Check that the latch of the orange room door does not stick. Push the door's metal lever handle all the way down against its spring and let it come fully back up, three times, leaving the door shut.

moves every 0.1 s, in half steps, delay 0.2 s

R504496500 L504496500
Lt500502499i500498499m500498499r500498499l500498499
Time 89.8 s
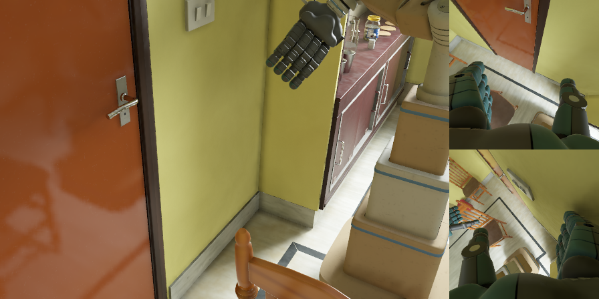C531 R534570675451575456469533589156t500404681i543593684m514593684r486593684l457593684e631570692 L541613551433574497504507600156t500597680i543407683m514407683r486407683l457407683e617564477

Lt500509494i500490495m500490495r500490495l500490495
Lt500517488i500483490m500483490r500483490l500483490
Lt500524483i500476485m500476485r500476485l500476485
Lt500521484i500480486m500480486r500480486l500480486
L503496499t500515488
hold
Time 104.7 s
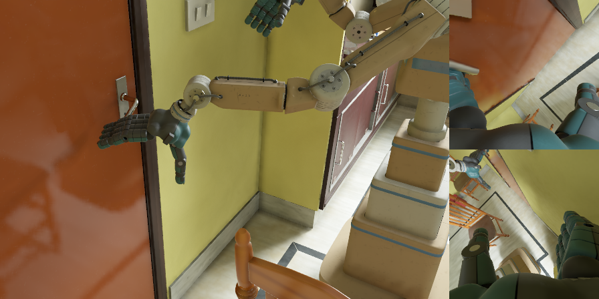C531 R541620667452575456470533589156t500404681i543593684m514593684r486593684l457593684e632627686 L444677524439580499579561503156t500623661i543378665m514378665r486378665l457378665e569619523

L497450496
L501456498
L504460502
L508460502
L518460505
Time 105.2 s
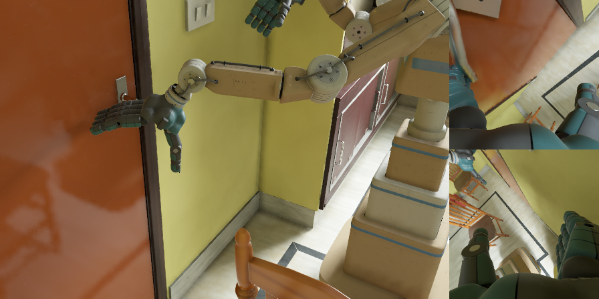C531 R541619667451575456470533589156t500404681i543593684m514593684r486593684l457593684e632627686 L442665522440580499580560502156t500623661i543378666m514378666r486378666l457378666e566613522

L529458505
L542458497498500499500
L551458483497500496500
R504496500 L563466464498500495500
L566476448498502495500
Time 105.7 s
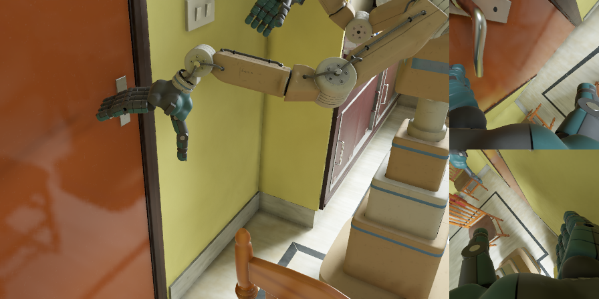C531 R541619667452575456469533589156t500404681i543593684m514593684r486593684l457593684e632627687 L448656522440580497580560501156t500623661i543378666m514378666r486378666l457378666e570612515

L566490430496502494500
L562498421
L549504430497500496500
L535502448
L520500474
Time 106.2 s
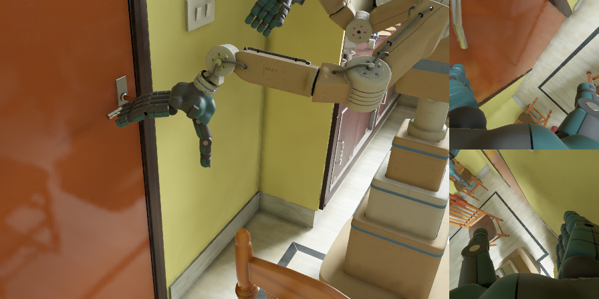C531 R542619666452575456469533589156t500404681i543593684m514593684r486593684l457593684e632627687 L464653506443582495582557499156t500623661i543378666m514378666r486378666l457378666e583604495

L510496489
hold
hold
R504496500
hold
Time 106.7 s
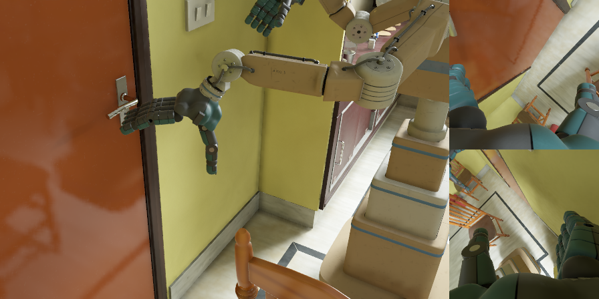C531 R541619666452575456469533589156t500404681i543593684m514593684r486593684l457593684e632627687 L467654502444583495583556498156t500623661i543378666m514378666r486378666l457378666e587600489

L506494501500500500500
L509492500
L508490497
hold
hold
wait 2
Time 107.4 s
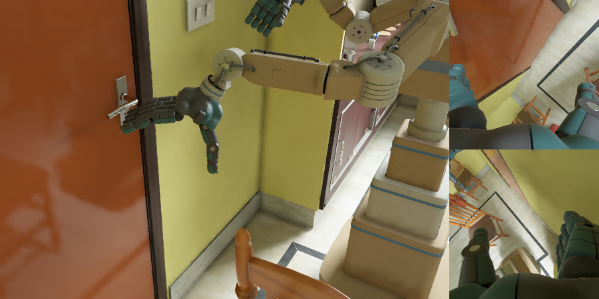C531 R542619666451575456470533589156t500404681i543593684m514593684r486593684l457593684e632627687 L468653501444583495583556498156t500623661i543378666m514378666r486378666l457378666e587599489

hold
L506494501
hold
hold
hold
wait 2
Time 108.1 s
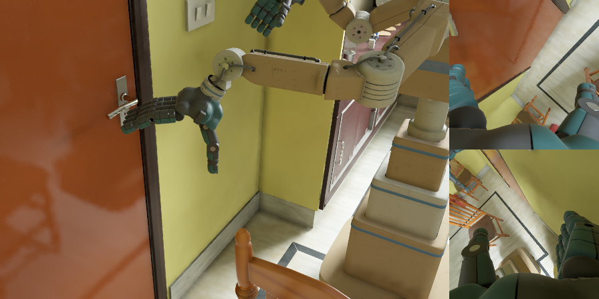C531 R542619667452575456470533589156t500404681i543593684m514593684r486593684l457593684e632627687 L468653501444583495583556498156t500623661i543378666m514378666r486378666l457378666e587599489

hold
hold
hold
hold
hold
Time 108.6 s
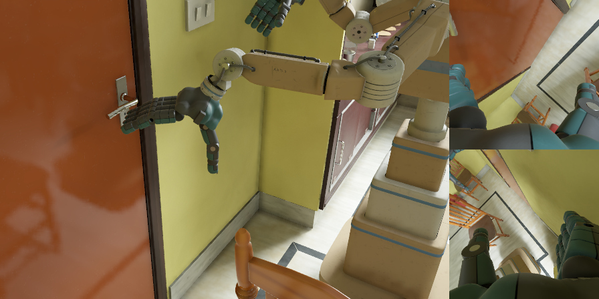C531 R541619666452575456470533589156t500404681i543593684m514593684r486593684l457593684e632627687 L468653501444583495583556498156t500623661i543378666m514378666r486378666l457378666e587599489

done
